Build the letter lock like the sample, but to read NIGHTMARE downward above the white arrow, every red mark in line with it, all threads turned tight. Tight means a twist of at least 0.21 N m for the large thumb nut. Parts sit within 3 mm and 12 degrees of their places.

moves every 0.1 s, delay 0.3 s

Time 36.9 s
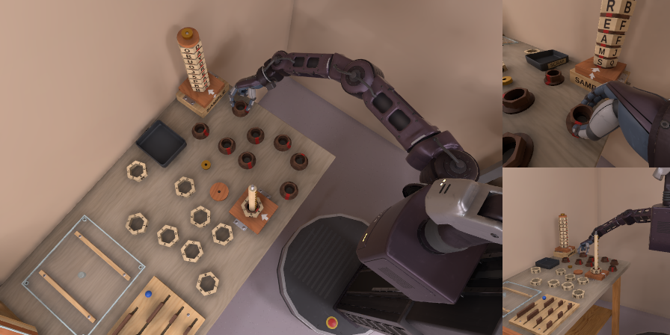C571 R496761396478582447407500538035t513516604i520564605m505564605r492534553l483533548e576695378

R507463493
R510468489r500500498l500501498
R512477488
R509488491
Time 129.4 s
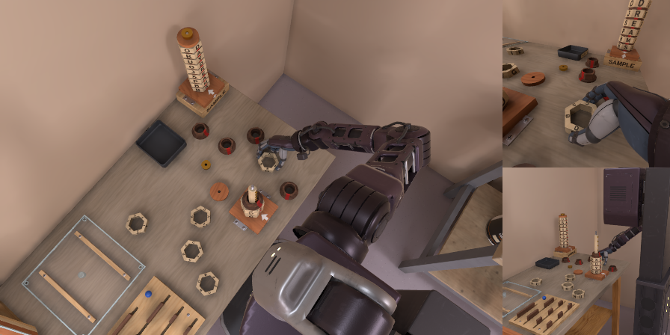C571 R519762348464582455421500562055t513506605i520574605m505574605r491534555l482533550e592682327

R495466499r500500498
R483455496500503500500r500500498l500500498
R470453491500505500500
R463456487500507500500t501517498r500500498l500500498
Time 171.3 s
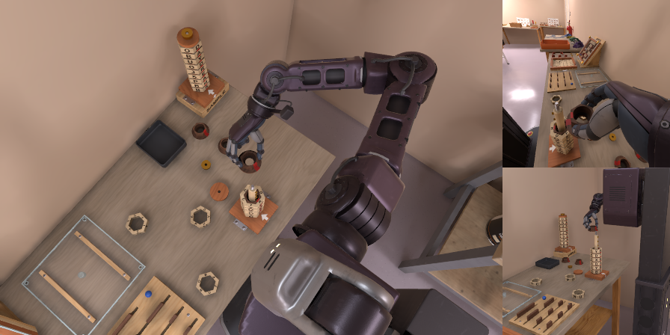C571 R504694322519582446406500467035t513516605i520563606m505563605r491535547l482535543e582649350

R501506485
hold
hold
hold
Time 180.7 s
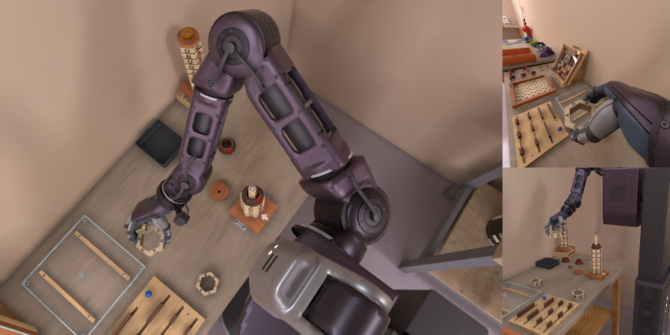C571 R451689279494582443401500511053t512507605i520573606m506573606r491536547l482535543e503606339

hold
hold
B499499496
B496497485
B492493470
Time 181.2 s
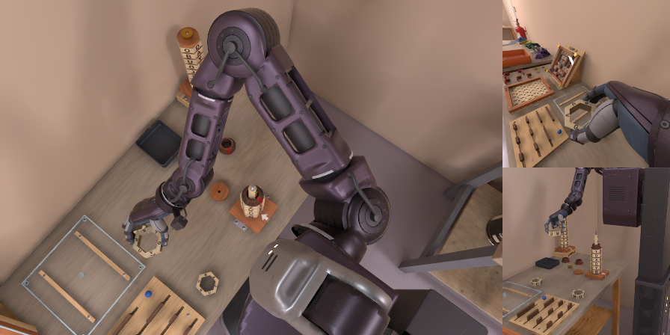C571 R450689278493582443401500513053t512507605i520573606m506573606r491536547l482535543e503605338

B488489455
B485486442
B482484432
B480483426
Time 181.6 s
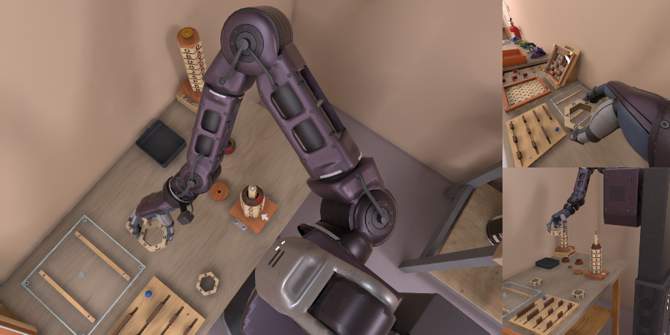C571 R456689284489582444402500520053t512507605i520573606m506573606r491536547l482535543e514605340

B479482423
B480482424
B481483427
Rt502516498 B482485434
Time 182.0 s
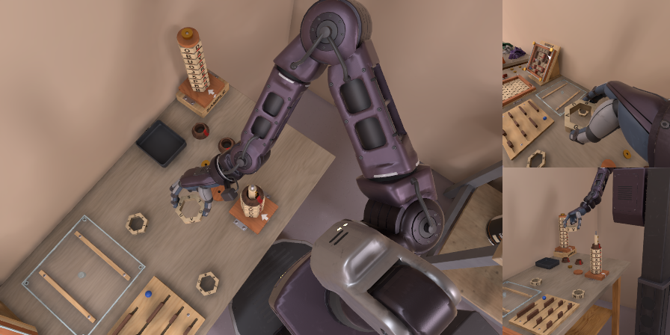C571 R478689299477582447408500539053t512507605i520573606m506573606r491536547l482535543e545605343

B485487444
B489490457
B493493471
B496497487
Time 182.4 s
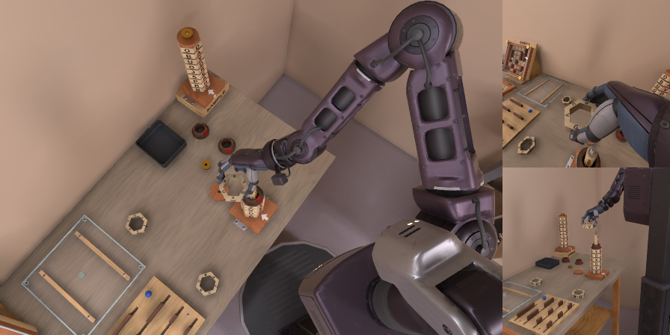C571 R500688309468582452417500556053t513507605i520573606m506573606r491536547l482535543e574605339

hold
hold
hold
hold
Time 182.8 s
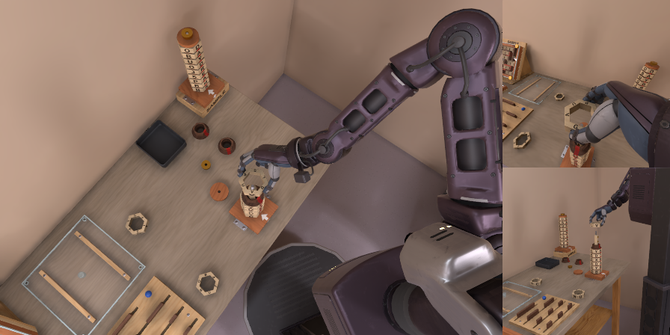C571 R507688311465582454420500561053t513507605i520573606m506573606r491536547l482535543e581605337

hold
hold
hold
R499509499
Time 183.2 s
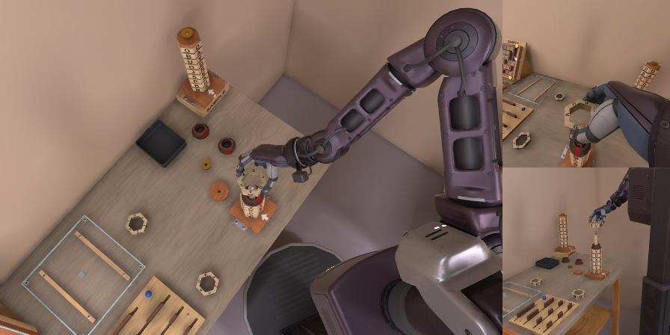C571 R506689311465582454420500560053t513507605i520573606m506573606r491536547l482535543e581605337

R500518500e502523510
R500525500500499500500t500516499e504533514
R500529501e505537514
R500534500e504543513
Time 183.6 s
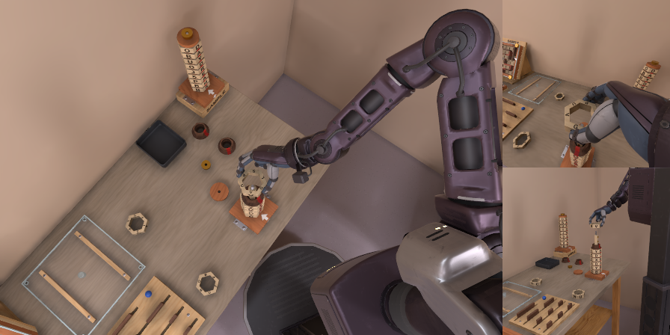C571 R506692311465582454420500560053t513507605i520573606m506573606r491536547l482535543e581609339

R500539499e506549512
R499535499e508546509
R499529499e506538505
R500517499e504522502
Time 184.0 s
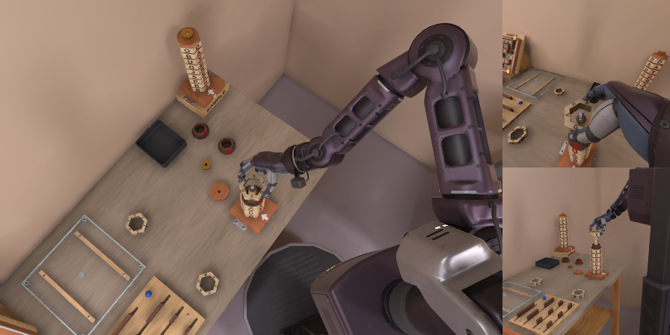C571 R507705311466582454420500560053t513507605i520573606m506573606r491536547l482535543e583625344

R500506499e504509501
hold
hold
hold
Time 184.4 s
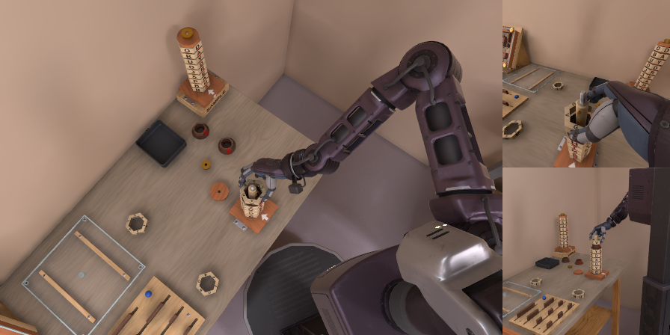C571 R507713311466582454420500560053t513507605i520573606m506573606r491536547l482535543e585636345

hold
R499501499
R499503498e502508500
R499506498500501501500e505514501
R499509499e505516500
R499507499e502510500
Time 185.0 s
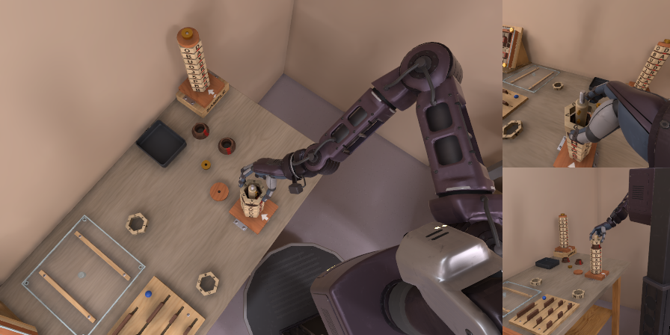C571 R507713311466582454420500560053t513507605i520573606m506573606r491536547l482535543e586637345

R499503499e501504500
Re501502500
hold
hold
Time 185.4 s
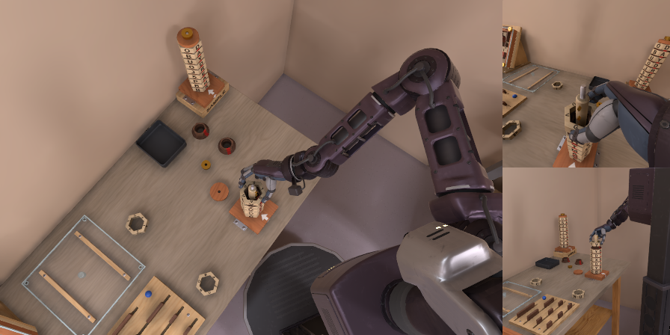C571 R506715311464581454420499560053t513507605i520573606m506573606r491536547l482535543e587641345

R499506499e503509500
R499511498t500512499i500495500m500494499e505518499
R500510499t500504500i500498500m500498500e505515499
R500504499t500499500i500501500m500501500e503505500
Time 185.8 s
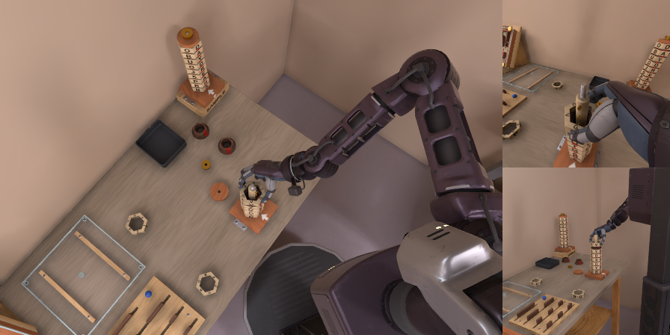C571 R506716311464581454420499560053t513507605i520573606m506573606r491536547l482535543e587642345

Rt500497500i500503500m500503500e500501500
Rt500495500i500505500m500505500
Rt500493500i500506500m500506500r500499504l500499503
Rt500495500i500503500m500504500r500499503
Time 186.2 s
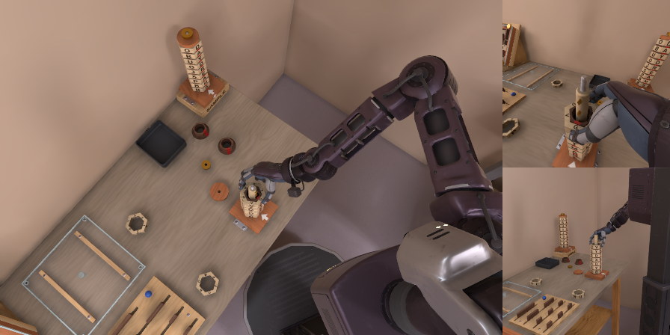C571 R507719311464581454420499560056t513505605i520574606m506574606r491536547l482535543e589646345

Rm500501500r500498505l501498505
R500498501r500500503l500500503
R506491509r500501503l500500502
R511486520500501499500r500500502l500500501
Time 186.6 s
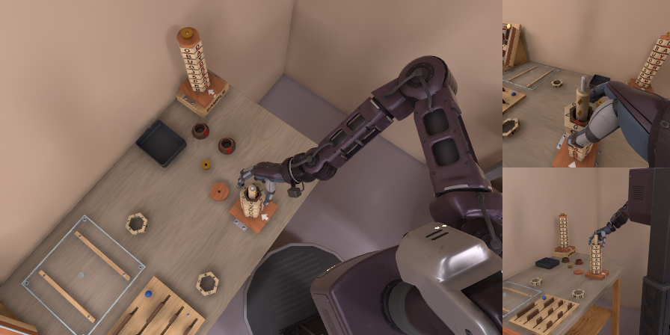C571 R506719311464581454420499560068t513499605i520580606m506580606r491535550l482534545e589646345

R509493533500505499500l500500501
R501506541500510499500t500504500i500497500m500496500r500499502l501499502
R491519544500513500500r500499502
R484525542500514500500t500504500i500497500m500495500
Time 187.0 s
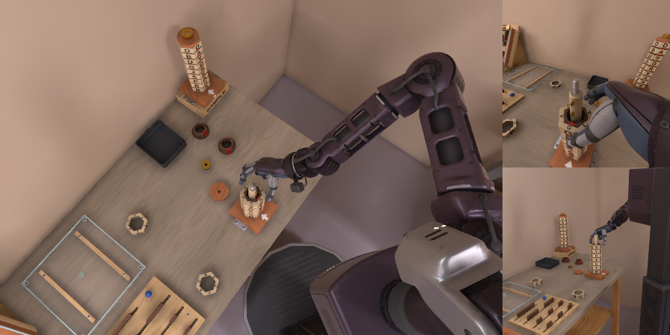C571 R509715317464582454421500561068t513499605i520579606m506580606r491535553l482533548e594641345

R480529538501515500500t500504500i500497500m500496500
R478531536501516500500t500504500i500497500
R476532535501516500500i500497500
R475532534500516500500t500503500i500499500m500498500
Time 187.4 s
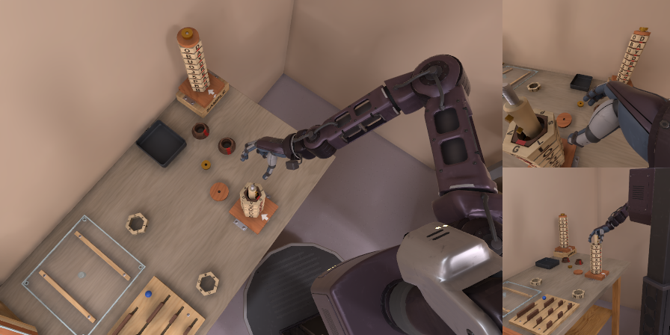C571 R506723334458581460432500573060t513503605i520576606m506575606r492534555l482532550e592649345

R474532533501516500500t500501500i500498500m500499500
R475533532501515500500t500504500m500497499r500500499
R476533529501514500500t500499500m500500499r501500500
R478533525501513500500m500501500r500500501
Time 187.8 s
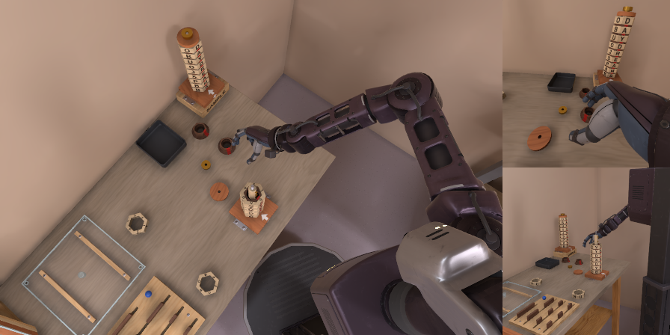C571 R497735348450581470449501586053t513507605i520573606m506572606r492534556l482532550e583662342

R483530518501510500500r500500501
R490526511501506500500
R495515504500503500500
R498506500r500500499
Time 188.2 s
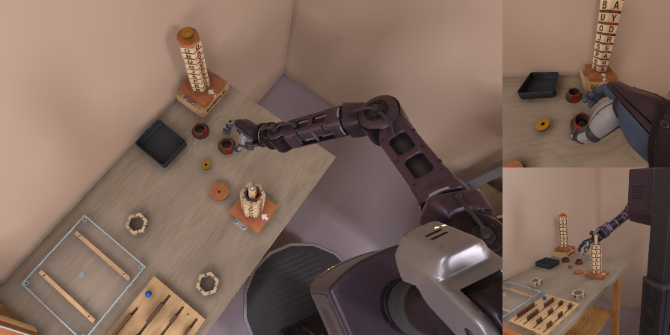C571 R488748360446582480465500594053t513507605i520572606m506572605r492534556l482532550e571674334

hold
hold
hold
hold
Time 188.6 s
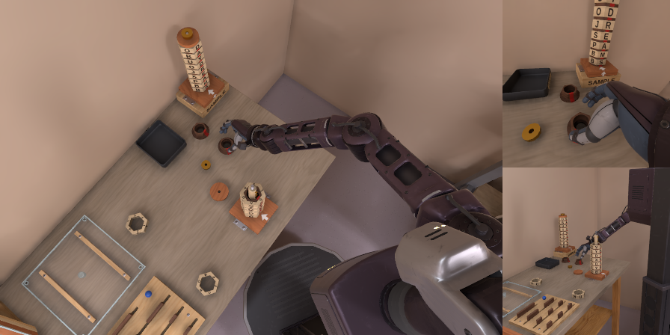C571 R486754362445582481469501595053t513506605i520572606m506572605r492534556l482532550e568677331

hold
R500499498
hold
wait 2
R499509500501501500500
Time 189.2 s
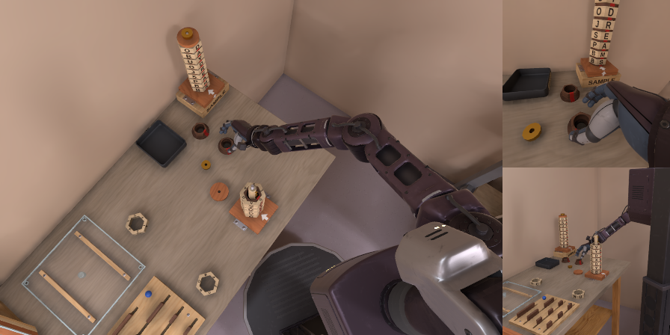C571 R486753362445582482469500595053t513506605i520572606m506572605r492534555l482532550e568677331

R499519500t500504500i500496500m500495500
R499521499500501500500
R500514499t500504500i500496500
R500507499t500501500i500500499m500499500
Rt500506499i500497499m500497499l500501499
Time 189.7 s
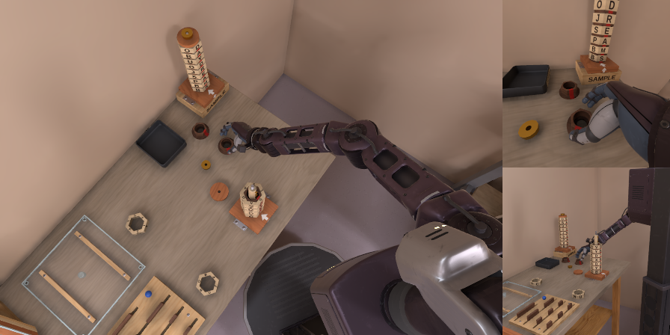C571 R486759362445582482470500595048t513509605i520569606m506569605r492534555l482532550e566682327

Rt500502500i500499500m500499500l500501500
Rt500504499i500496500m500497499
Rt500504500i500496500m500496500
Ri500495500m500495500
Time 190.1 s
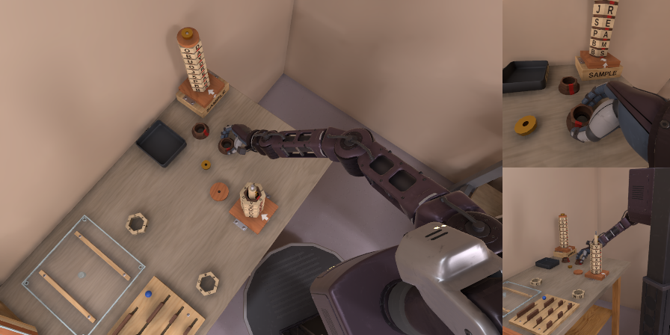C571 R486761362445582483470500595041t513513604i520566605m506566605r492534555l482533550e565684325

Rt500501500i499500500m500500501
Rt500508499i499498500m500498500l500500499
Rt501515497i499494499m499495498r500500498l500500498
R500497499t501518496i500491498m499492497
R500483498r500500497l501500498
R500466496500499500500t501518497i499490499m500491498l501500498
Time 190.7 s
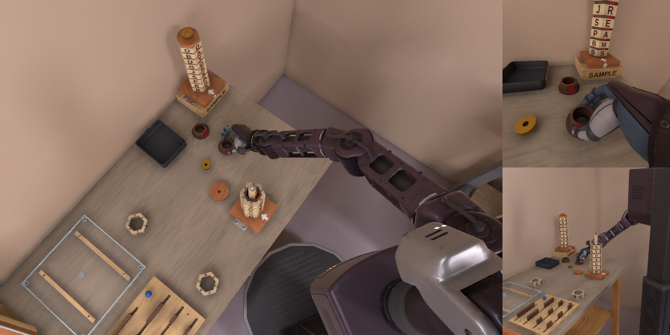C571 R486761362445582483470500595037t513515604i520564605m506564605r492534555l482533550e565684325

R503452490500496500500t501518496r500500498
R507447481500493499500r500500498l500500498e524454531
R509445474500490499500r500500498e524452527
R509446471500489500500e522452522
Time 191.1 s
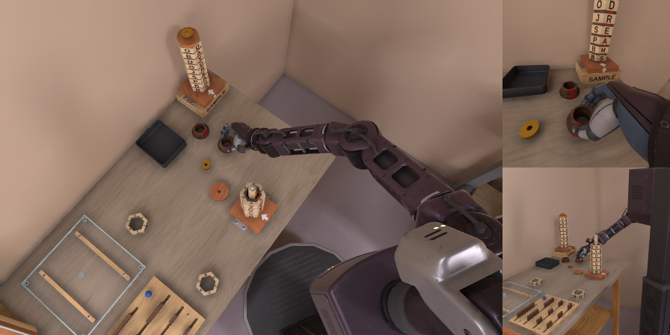C571 R486753362445582482469500595035t513516604i520564605m505564605r492534552l483533547e571676333

R510448469500488500500r500500498l500500498
R510449468500488500500
R510450467499487500500
R511450466499487500500e515454507
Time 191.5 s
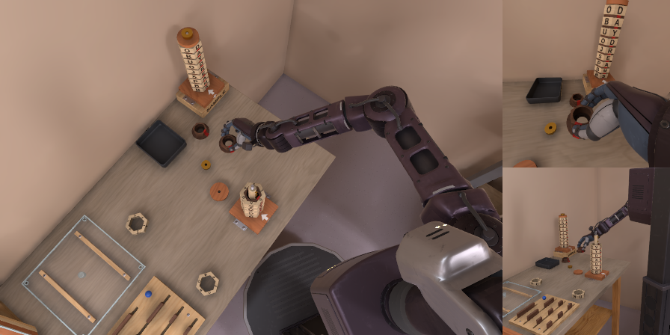C571 R490732352448582476458499591035t513516604i519563606m505564605r492533550l482533545e580658342

R512451464499487500500r500501499l500501499
R512452463500487500500
R514455461500486500500e512455499
R515458459500486500500
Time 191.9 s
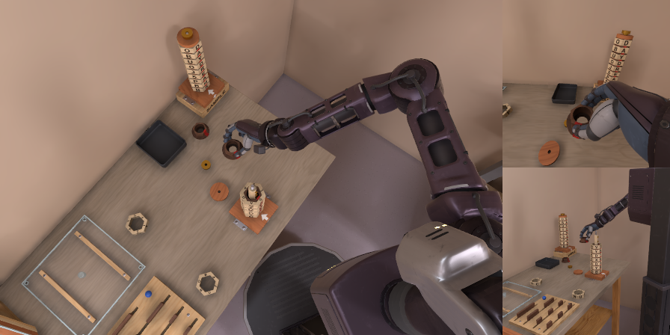C571 R494712339452582468444500583035t513516604i519563606m505564605r492533548l482534544e586641345

R517464457499486500500r499501499l500501500
R518472457499486499500
R516488465500489500500
R511502474500492500500
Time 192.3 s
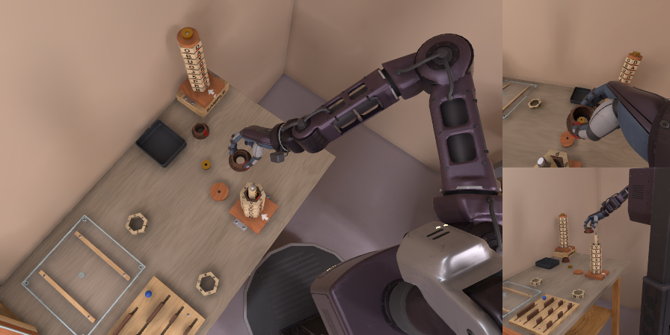C571 R500695324459582460430499572035t513516604i519563606m505564605r492534548l482535543e591626344

R505507486
R501504494
R499501498500499500500
hold
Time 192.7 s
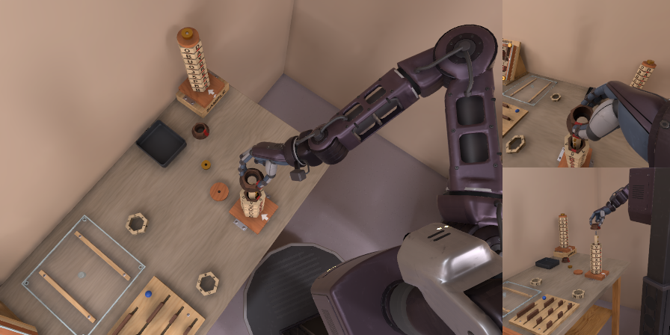C571 R506691312464582455421500562035t513516604i519563606m505564605r491535547l482535543e593625344

hold
hold
R499508499499500500500e499506501
R498515499498500500500e498513502
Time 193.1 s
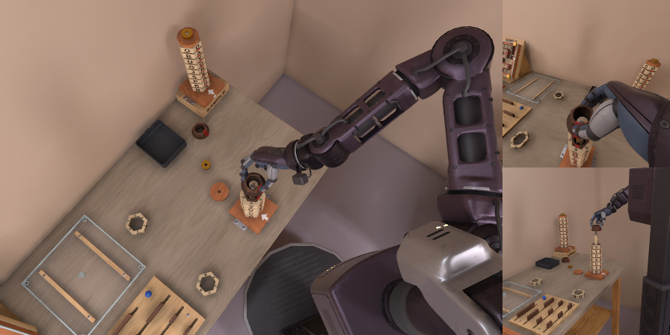C571 R506692311465582455421500561035t513516604i519563606m505564605r491535547l482535543e593625344

R498518499497499500500e498518502
R498515499e500517502
R499513499498500501500e500515501
R499512499e500513501
Re499508500
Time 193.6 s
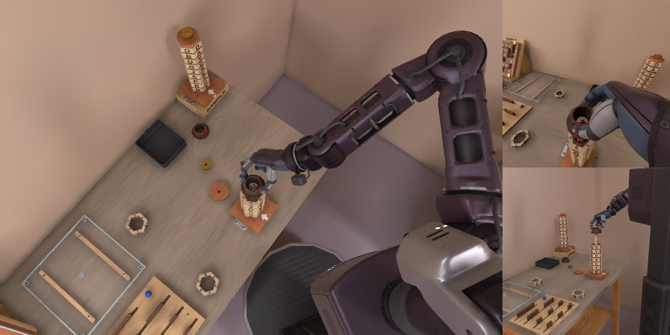C571 R506697311465580452420501560035t513516604i519563606m505564605r491535547l482535543e593631345

hold
hold
R500500499
hold
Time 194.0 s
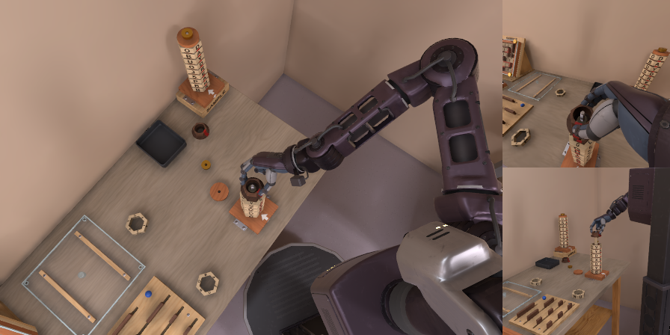C571 R506701311464579451420501560035t513516604i519563606m505564605r491535547l482535543e593634345

R500508499
R499521499
R499529499
R500527499
